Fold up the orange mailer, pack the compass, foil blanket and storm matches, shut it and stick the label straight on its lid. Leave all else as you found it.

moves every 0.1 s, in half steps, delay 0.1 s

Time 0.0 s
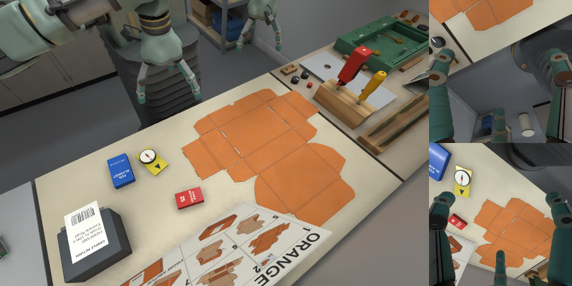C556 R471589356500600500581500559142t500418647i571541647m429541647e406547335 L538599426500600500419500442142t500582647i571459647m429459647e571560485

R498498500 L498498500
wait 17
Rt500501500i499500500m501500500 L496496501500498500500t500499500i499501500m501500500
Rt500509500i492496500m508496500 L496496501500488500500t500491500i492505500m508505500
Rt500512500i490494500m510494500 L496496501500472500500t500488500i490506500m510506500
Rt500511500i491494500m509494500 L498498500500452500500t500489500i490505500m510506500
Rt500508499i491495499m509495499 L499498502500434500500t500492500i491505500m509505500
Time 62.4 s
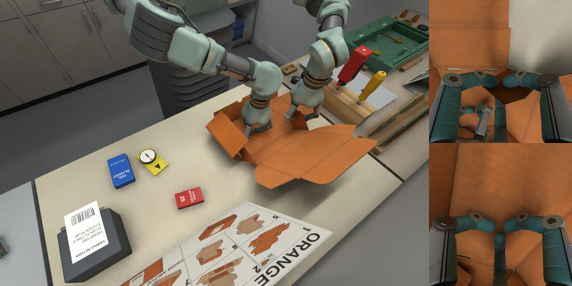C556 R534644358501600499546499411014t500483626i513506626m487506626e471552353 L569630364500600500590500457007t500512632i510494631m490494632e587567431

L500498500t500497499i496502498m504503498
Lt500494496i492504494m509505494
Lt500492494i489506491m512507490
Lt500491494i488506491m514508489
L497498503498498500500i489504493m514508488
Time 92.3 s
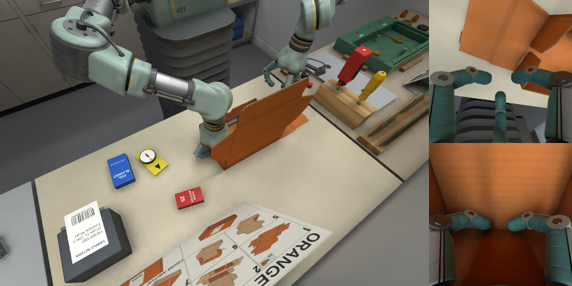C556 R501643338501600500504500400030t500476628i517511628m478512630e436555342 L560620385482598491488489401035t500527632i521488632m479488632e602561453

L600546487489536507500i501499500
L586560488491530504500t500499500
L564568493492520502500
L541568499m499500500
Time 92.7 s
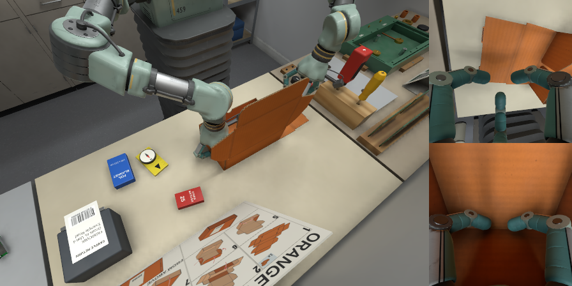C556 R501643338501600500504500400030t500476628i517511628m478512630e436555342 L574629383477597489471483406035t500526632i522487632m478487632e603566458

L521554501
L508532500500502500500
hold
hold
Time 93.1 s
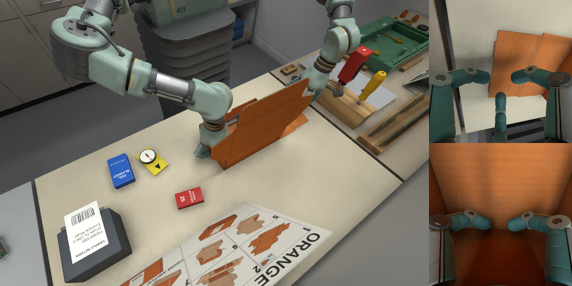C556 R501643338501600500504500400030t500476628i517511628m478512630e436555342 L577635384477597489469482407035t500526632i522487632m477487632e603569459

hold
hold
L496518501
L492536502500498500500
L489540498
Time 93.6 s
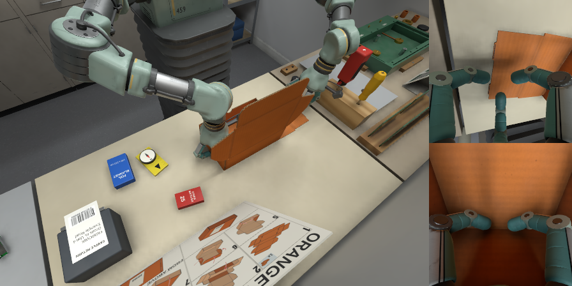C556 R501643338501600500504500400030t500476628i517511628m478512630e436555342 L577638384477597489469482407035t500526632i522487632m477487632e603571459

L486530495
L486516491
L483508490
L483504490
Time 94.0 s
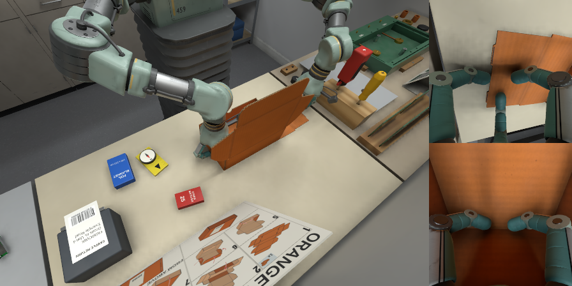C556 R501643338501600500504500400030t500476628i517511628m478512630e436555342 L575641383477597489470482406035t500526632i521487631m477487632e603573458

L484504492i501500502
L484502493i501501502
L486496495i500503502
L489488496497502505500i499504502
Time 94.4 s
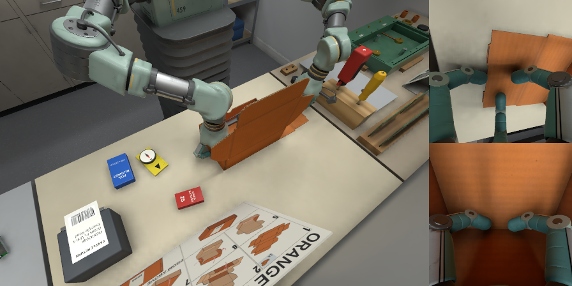C556 R501643338501600500504500400030t500477627i517511628m478513630e436555342 L574641382478597489470482406038t500526632i524483632m477487632e602573456

L491478496496502509500i498505501
L491466496493504514500i496507500
L488458494493504516500i495508498
L484452492492508516500i493509497
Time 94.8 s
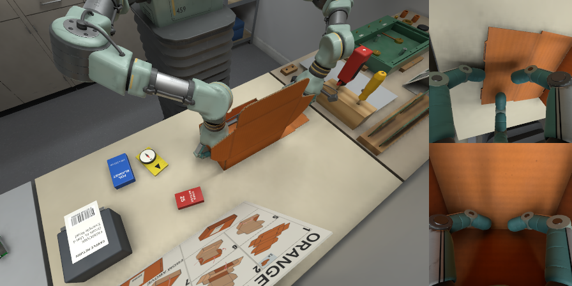C556 R501643338501600500504500400030t500477627i517511628m478512630e436555342 L574638382473595487471479407040t500526632i527482636m477487632e603573458

L479450489492510518500i492510496
L471448482494502518500i491512495
L464450476498490517500i499505499m501500500
L455456467504470516500t500497499i497505499m505502498
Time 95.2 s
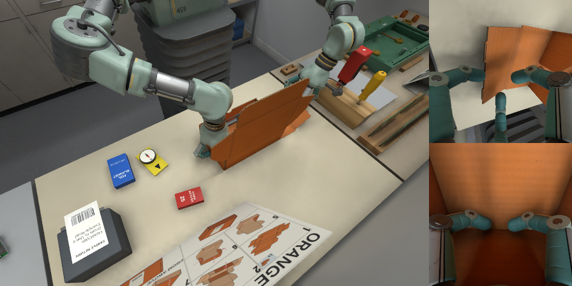C556 R501643338501600500504500400030t500477627i517511628m478513630e436555342 L572630381465592484471473408039t500526632i526483634m477487632e603571459

L452466460509454512500i498503501
L449480457513448511500t500499499i498503500m502501499
L449498458512450509500t500504501m496498501
L461526472t500506501i502500501m493496502
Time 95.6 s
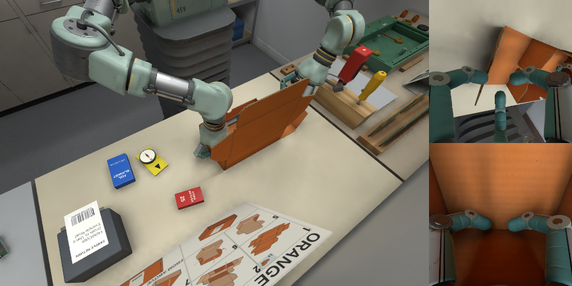C556 R501643338501600500504500400030t500477627i517511628m478513630e436555342 L564623374464591479499477403033t500525632i522486631m481489631e602570455

L476552487i504499502
L490572502502500501500t500503500i508497505
L498580511500506502500t500502500i512494508m497499500
L498556509499502502500i507497503m498499500
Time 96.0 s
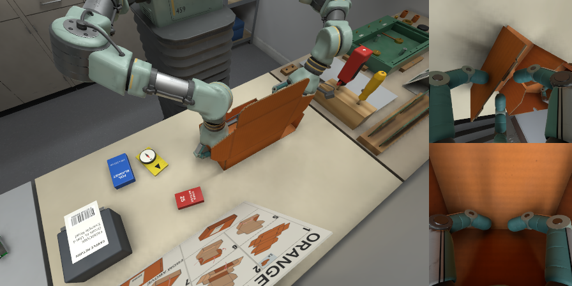C556 R501643338501600500504500400030t500476627i517511628m478512630e436555342 L562633373464591479504479402044t500530632i527484633m475485633e600576453

L490538509500498502500t500502500i505498502m498499500
L481514505500496500500
L474496504t500503502i502499501m497498502
L470472505i499500500
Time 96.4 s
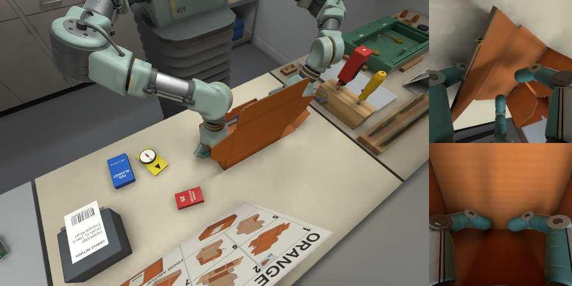C556 R501643338501600500504500400030t500476628i517511628m478512630e436555342 L559637374464591478506479402051t500532633i533482635m472484633e600579454

L465452508t500503503i500499503m496498505
L461436509t500503504i499499504
L455428509i498499504m497498504
L447426500t500503505i497500505m497498504
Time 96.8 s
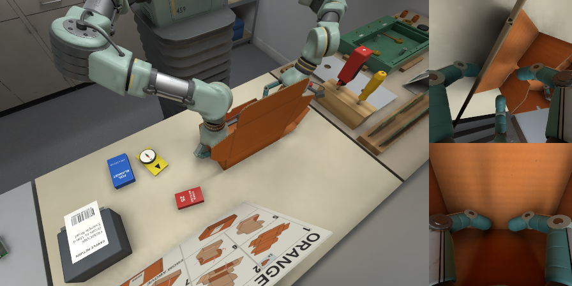C556 R501643338501600500504500400030t500476628i517511628m478512630e436555342 L555630376464591478506478403059t500535637i537480639m468482637e601576454

L438426490t500503503i496500504
L429432476t500505505i497499505m497498504
L421438463m498499504
L423448459t500504504i497499504m497499504
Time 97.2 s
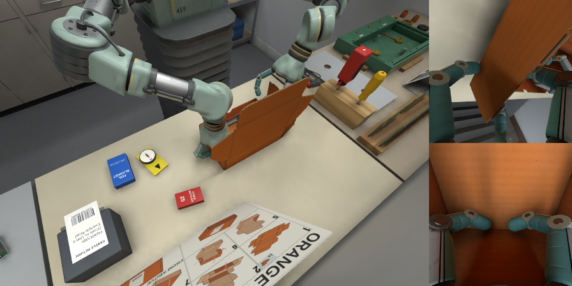C556 R501643338501600500504500400030t500476628i517511628m478512630e436555342 L543617373464591478506478403068t500540643i539478645m464479643e598569447

L428458457
L440472463
L447484467500500500500t500501501i496501500
L455496474505506495500i497502500
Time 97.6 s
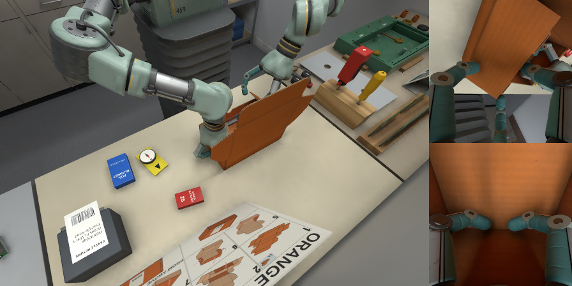C556 R501643338501600500504500400030t500476628i517511628m478512630e436555342 L533612367464591478506479402071t500543645i538477648m462479645e592566438

L459504481507514488500i497502499
L473506488
L484504493503508493500i498502498
L495502497501504498500
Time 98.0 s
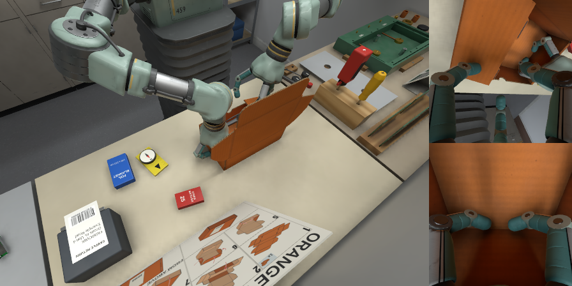C556 R501643338501600500504500400030t500476628i517511628m478512630e436555342 L528612364468593483499482402069t500543646i535478647m462479645e587563431

Li500501498
Li501501499
L500500500
Li502501500
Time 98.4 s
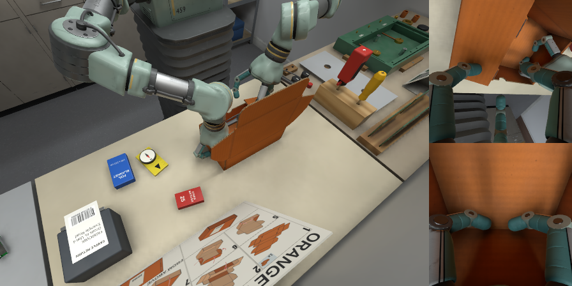C556 R501643338501600500504500400030t500476628i517511628m478512630e436555342 L528612364468593484498482402069t500543646i535479645m462479645e587563431

Li502500500
L500502500i502500500
Li502500500
Li503500500
hold
Li503499501
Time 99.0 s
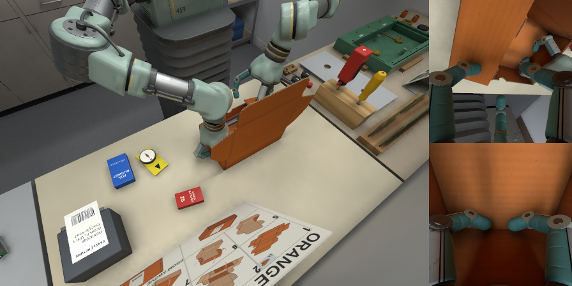C556 R501643338501600500504500400030t500476628i517511628m478512630e436555342 L528612365468593484498482402069t500543646i536479645m462479645e587563431

hold
hold
hold
hold
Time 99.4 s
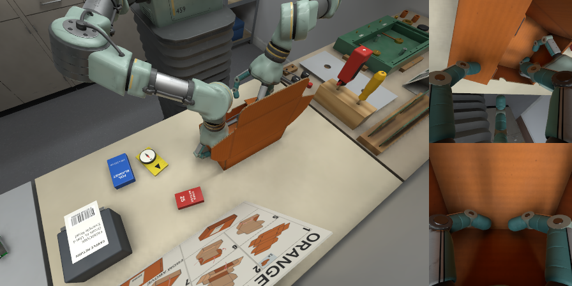C556 R501643338501600500504500400030t500476628i517511628m478512630e436555342 L528613365468593484498482402070t500543646i537479645m462479645e587563431

L492506508502542491500
L482510521504586483500t500498499i500500499m501500500
L481512531504620474500t500495499i494503499m506503499
L487514540501636471500t500490498i487507497m514507497
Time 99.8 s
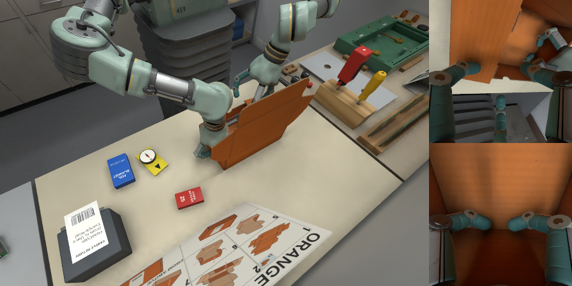C556 R501643338501600500504500400030t500476628i517511628m478512630e436555342 L526614367471595493471484406069t500542645i538479645m463479645e583558426

L500514545495642470500t500482495i477513492m523513491
L513516546489646472500t500482494i477513491m522513490
L523516544484648477500t500483492i479512488m520512488
L528514539481648482500t500511500i508495493m492495494
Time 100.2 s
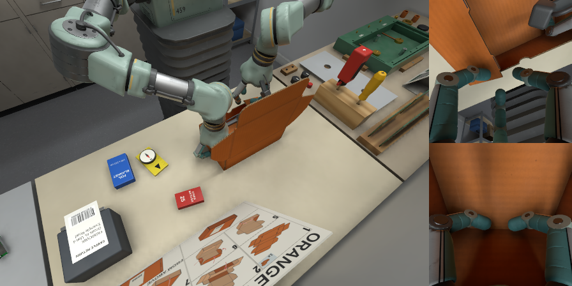C556 R501643338501600500504500400030t500476628i517511628m478512630e436555342 L527616374489599507411493456022t500523640i515491637m485492637e579549423

L532510532483648488500t500516500i523487501m480488503
L535506527484648493500i529483505
L535504518491646498500i524486505
L535504510494638499500t500501498i515491502m496498501
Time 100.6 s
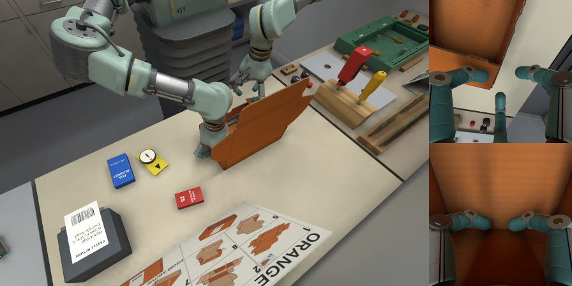C556 R501643338501600500504500400030t500476628i517511628m478512630e436555342 L532618379499600501407499537055t500536639i532481636m471483637e582543427

L529516499484600500500e532508532
L520528489468556503500t500499499i503499500
L505534485463522507500i499501500
L493532479463506509500i497502501
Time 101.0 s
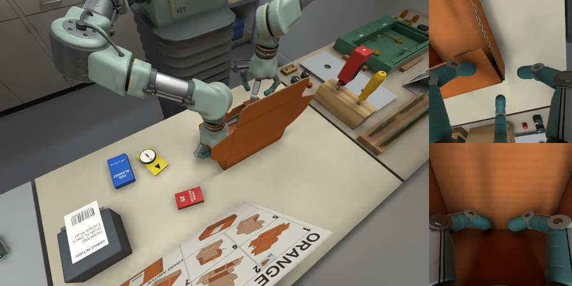C556 R501643338501600500504500400030t500476628i517511628m478512630e436555342 L536620379499600493438505578064t500536637i542476637m469482638e585544431

L487526478472500504500i495503501
L484522477480500501500i495503501
L489526480488498494500i495503501
L496532484494498493500t500499498i493504498m502501497
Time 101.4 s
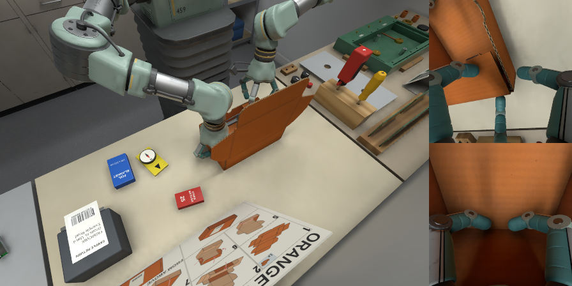C556 R501643338501600500504500400030t500476628i517511628m478512630e436555342 L535625375495597474439518578060t500536637i536479637m468482638e589550433

L502538489496498491500t500498500i493504499m504502499
L504542493496500491500t500494499i488506496m511505497
L505540497503500493500t500491499i486507495m515507496
L506536501510500498500t500494499i489505497m513506497
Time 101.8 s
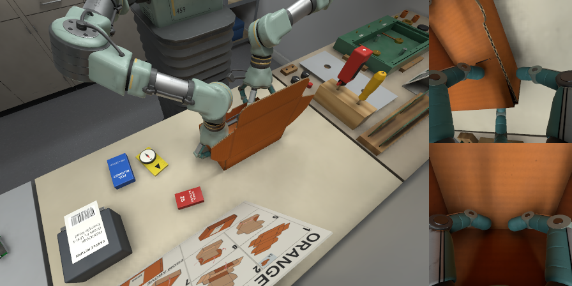C556 R501643338501600500504500400030t500476628i517511628m478512630e436555342 L535630373500596472439522576053t500534637i530484636m468483636e587552431

L503528503513500503500t500496499i493504498m512505497
L503524505514502505500t500496499m512505496
L504518507512502507500t500494496i495504494m513507490
L504514509512502507500t500493492i494504494m513507490
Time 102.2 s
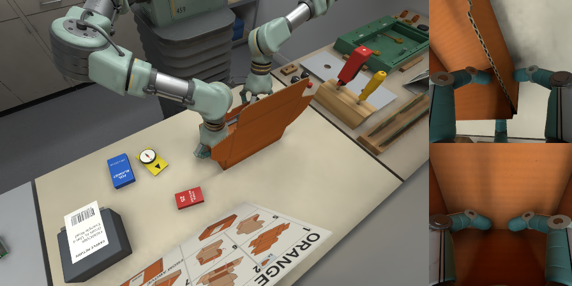C556 R501643338501600500504500400030t500477628i517511628m478512630e436555342 L536635374500597477439519577039t500528636i520488633m473486635e587555431

L502510510510500506500t500486491i487507493m518511489
L500504510507500504500i489506496m517510492
L500504510505500503500t500488495i489506496m516510493
L502504510t500489495i489505495m516510492
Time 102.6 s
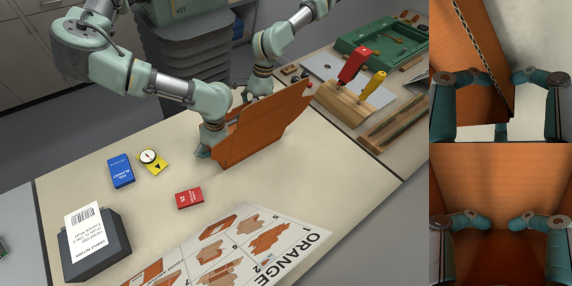C556 R501643338501600500504500400030t500476628i517511628m478512630e436555342 L537636376497598482439512579028t500522631i517492630m478488632e588556432

L502504510i488505494m516510491
L505504511t500491495i487505493m516510490
L503504514
R497526503t500496505 L504502516t500492496i486505491m516509490
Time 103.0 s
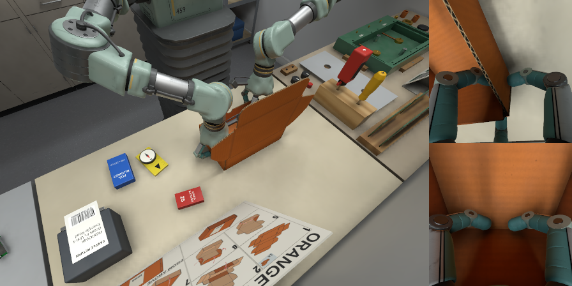C556 R501643338501600500504500400030t500476628i517511628m478512630e436555342 L537637377496598483440512579023t500519630i516493631m481491632e588556432

R497516503t500495505i507503505m497502502 Lt500493496i485506490m515508490
R497502503t500494505i508504505m496503502 Li484506489
R497480503t500493505i509505505m495503502 Lt500494497i483506488m514507490
R497456503t500493505i509505505
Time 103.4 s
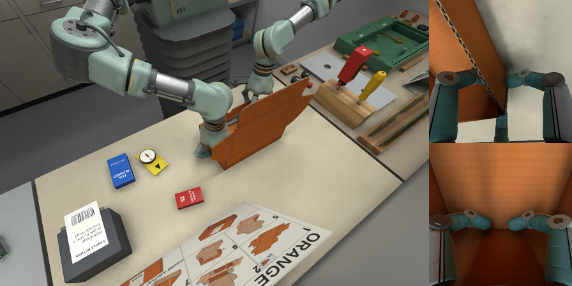C556 R501643338501600500504500400033t500475629i519511629m476513631e436554342 L537637379496598483440511579017t500516629i516494631m484494630e589556433

R497430505t500493504i508505504 Lt500493496i483507487m515507489
R499410504t500498501i503502501 L501500506i482507486m516507489
R499400504i501500500 Lm516507488
R499398504500504500500t500503499i497498499m503498500 Lt500493496m517508488
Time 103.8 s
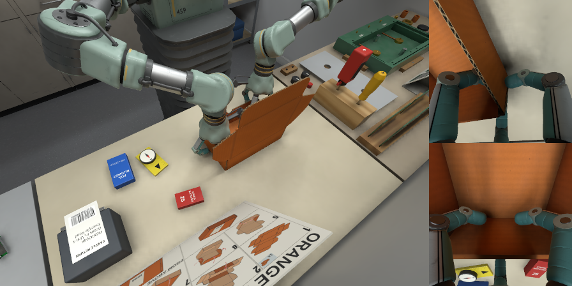C556 R500634338500600500504500400047t500468633i528516633m473515632e435549343 L537637379496599483440511579016t500516629i515494630m484494630e589556433

R497410507500524500500t500504499i496498499e496446509
R497430513500548500500t500508499i493496499m504498500 Li483506486
R494456518500578500500t500507500i496497500m504498500
R491476523500600500500t500509500i493496500m507496500
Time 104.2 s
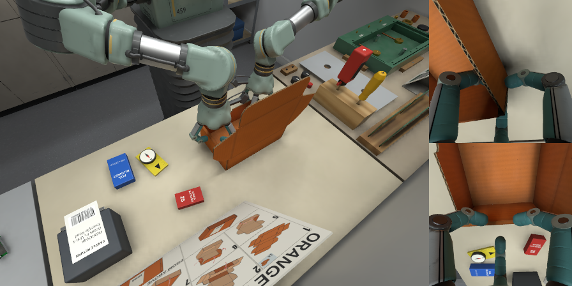C556 R500619339500600500488500401037t500474632i523513632m477513632e432539344 L538637379496599483439511579016t500516629i514495630m484494630e589556433

R489490525500614500500t500510500i490494500m510494500
R490496527500622500500t500499499i497499499m502499499
R494500526502626500500t500504496i490495494m509495494
R500500527504626499500t500501500i496498500m504498500 Lt500493497
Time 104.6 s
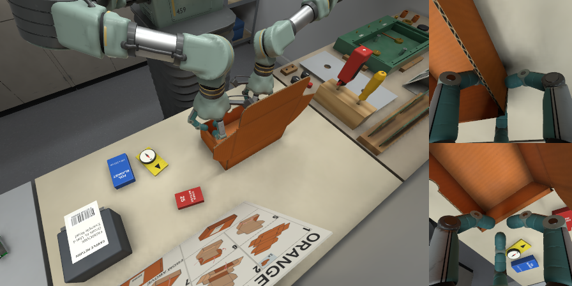C556 R499617342500600500439500421020t500482632i516509633m484509632e430539344 L538637379496599483439511579016t500516629i514495630m484494630e589556433

R510502526506626499500t500502502i497498502m503499502 Li482505485
R521500528507626496500t500502502i499499503m501500503
R531498528507628496500t500504501i497498501m503498501
R535498527509628494500t500505500i496497500m504497500 Lt500494497m517508487
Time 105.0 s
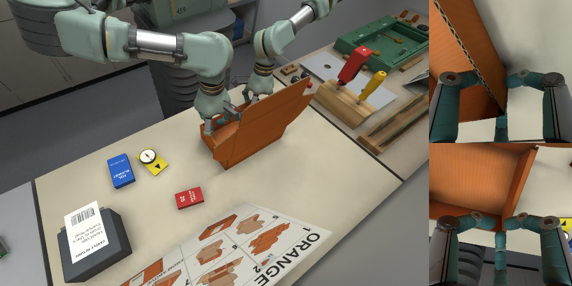C556 R500618346502600502401502489014t500484633i512507633m487508632e431544343 L537637379496599483439511579016t500515629i514495630m484493630e589556433

R539498526509628494500t500505500i496497500m504497500
R541498527511626493500t500505500i496497500m504498500
R546498528511624493500t500505500i495498500m504498500 L500500502i482505484
R550498527512622491500t500505500i496498500m504498500e529526499
